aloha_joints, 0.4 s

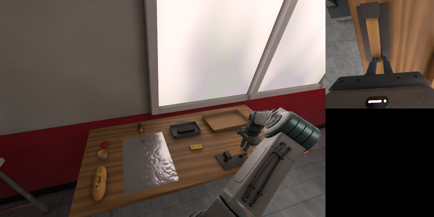R joints 72 54 26 77 -26 56 52, 397 -514 87, -2 1 -100, 100 -3 -2, 18. Torso joints 599. Base. Camera 8 124 768, 78 -24 -57, -29 -96 0
[1.256, 0.949, 0.462, 1.339, -0.461, 0.982, 0.902, 0.17, 0.599, 0.000, 0.000, 0.000]

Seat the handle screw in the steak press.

[1.259, 0.947, 0.462, 1.340, -0.461, 0.983, 0.899, 0.17, 0.599, 0.000, 0.000, 0.000]
